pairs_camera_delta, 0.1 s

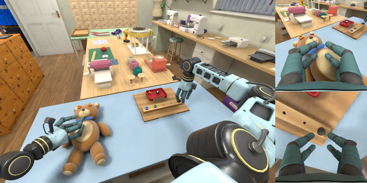R 277 40 710, 3 80 61, 71 -45 55, 32, tips 19 -24 132, 19 24 131, -19 24 131, -19 -24 131. L -267 138 517, 34 -29 89, 93 23 -28, 19, tips 19 18 131, 19 -18 131, -19 -18 131, -19 18 131. Base. Head -44 39. Camera 554, 0 -77 -64

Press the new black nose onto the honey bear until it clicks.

R: position x=+0 y=+0 z=+0 rotation rx=+0.0 ry=+0.0 rz=+0.1 grip=-1 thumb thumb_x=+0 thumb_y=+0 thumb_z=+0 index index_x=+0 index_y=+0 index_z=+0 middle middle_x=+0 middle_y=+0 middle_z=+0 ring ring_x=+0 ring_y=+1 ring_z=+0 | L: position x=+0 y=+0 z=+0 grip=+1 thumb thumb_x=+0 thumb_y=+0 thumb_z=+0 index index_x=+0 index_y=-1 index_z=+0 middle middle_x=+0 middle_y=-1 middle_z=+0 ring ring_x=+0 ring_y=+0 ring_z=+0 | base forward=+0 left=+0 turn_left=+0.0
